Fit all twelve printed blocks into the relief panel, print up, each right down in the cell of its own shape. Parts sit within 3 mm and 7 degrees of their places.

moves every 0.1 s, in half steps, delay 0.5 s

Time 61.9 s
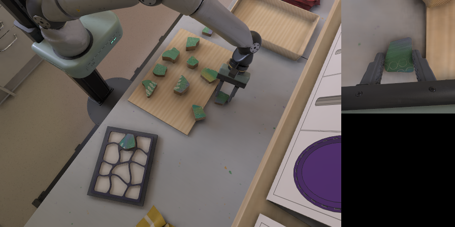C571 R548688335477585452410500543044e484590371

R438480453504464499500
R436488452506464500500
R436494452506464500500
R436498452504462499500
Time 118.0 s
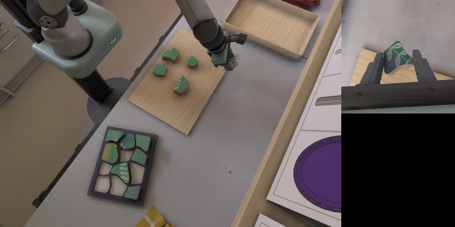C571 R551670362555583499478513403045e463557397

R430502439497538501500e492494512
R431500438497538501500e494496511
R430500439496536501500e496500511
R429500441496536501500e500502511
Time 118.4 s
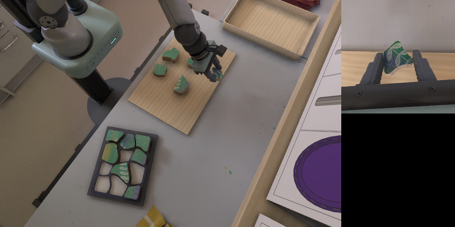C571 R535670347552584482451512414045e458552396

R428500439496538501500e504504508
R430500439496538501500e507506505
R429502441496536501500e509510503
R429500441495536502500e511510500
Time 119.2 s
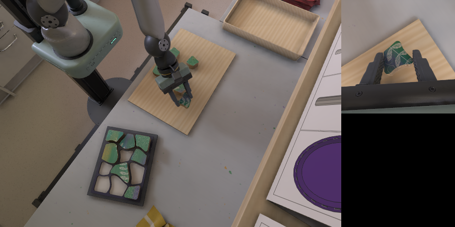C571 R504670321533582454412508453045e458552400

R431500442492536504500
R431500442492536504500
R431498442492536504500
R431498444492536504500
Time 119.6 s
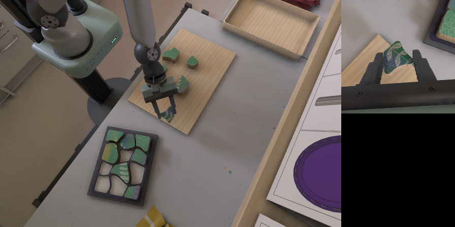C571 R488670308517580443402507479045e461555398

R431500444492536504500
R433500445492536504500
R441504450492532504500
R451512459494526504500
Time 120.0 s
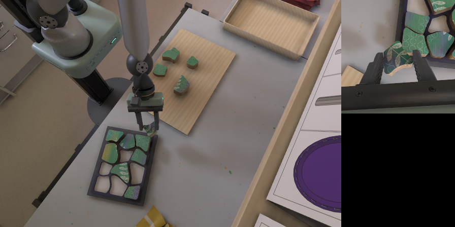C571 R472670295499577437400504507045e465558391

R469518474497516503500
R482520485497510501500
R493512495
hold
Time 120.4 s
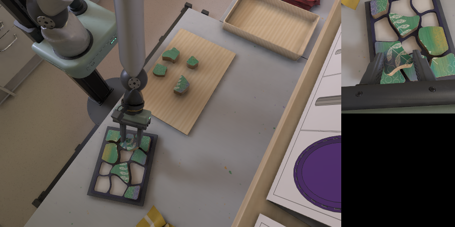C571 R457670282479573435406503533045e468561381

R499500502
hold
R500504500
R500522500
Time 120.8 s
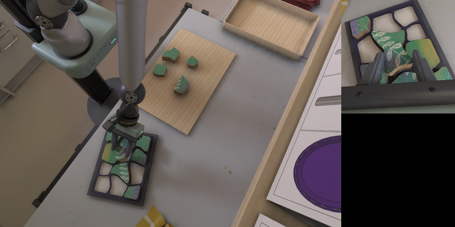C571 R451674277470571436410502544045e472566377

R500540500
R500536500
R500522500
R500514500
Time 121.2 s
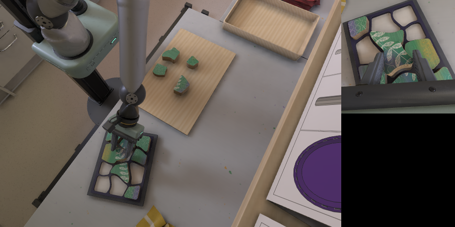C571 R451674277471571436410502544045e472567377

R500512500
hold
hold
R500502500502498501539
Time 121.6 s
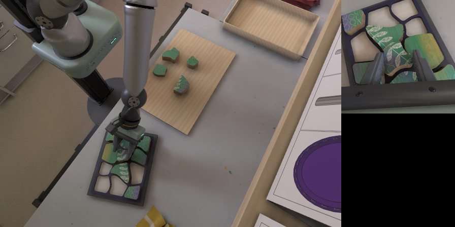C571 R451681277470571436410502544045e477574377

hold
R500502500501500498500
hold
hold
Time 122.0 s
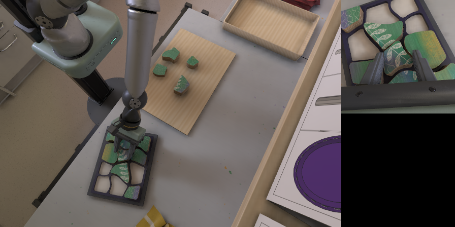C571 R451682277470571436410502544045e478575377

hold
R501482503
R502462507
R509454529502498501500
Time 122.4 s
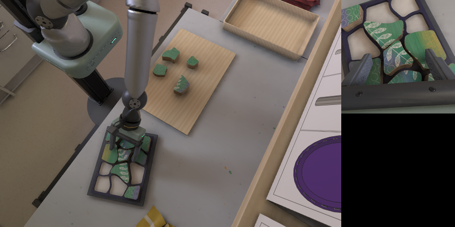C571 R451683277471572437410502543084e477575376

R519458553502496501500
R527470575502494501500
R529484586503494499500
R531494593503494499500
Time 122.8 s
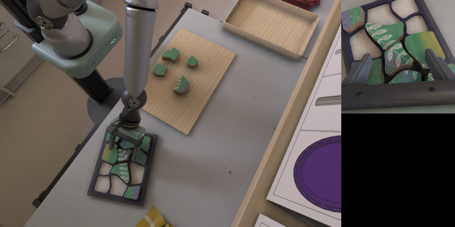C571 R451678278471572437410502543084e475571377

R532498596504494499500
R532500596504492499500
R533502594504492499500
R535502595504494501500e461474537
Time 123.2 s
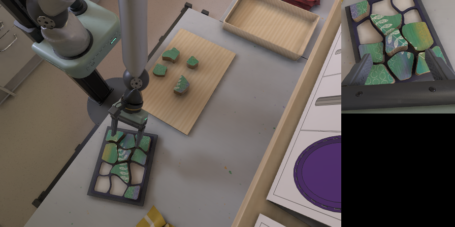C571 R457672293474573437408502539084e468561390

R533500594504494501500e460474530
R533500594504492499500e463478534
R532502596504492499500e467482535
R533502594503494499500e470486532
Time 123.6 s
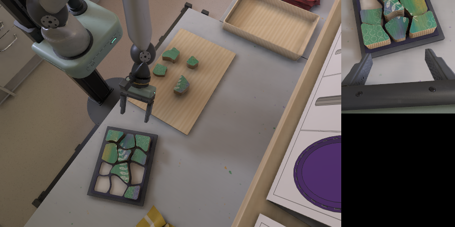C571 R464671315478575437406501534084e461555404

R533500594503494499500
R533502594504492499500e475486510
R531506592504492499500e485492507
R529514580504494499500e497504516
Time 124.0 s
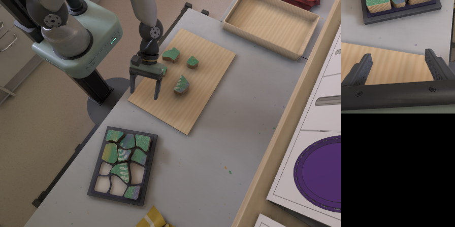C571 R471671336482576438404500529084e452551412

R522524565504496501500e507516524
R514526539e514520520
R508524520
R504516508
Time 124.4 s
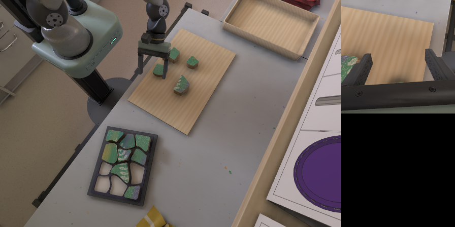C571 R479672357486578439403501523084e447548416

hold
hold
hold
R497514490500500500489
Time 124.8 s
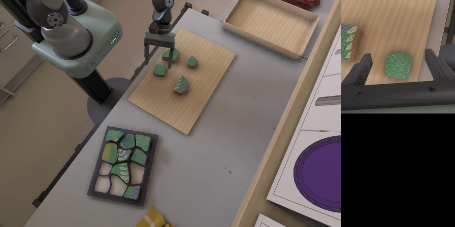C571 R482677367487579440402500521084e450552421

R495528483
R498534489
R499534497
R500526500
R500516500
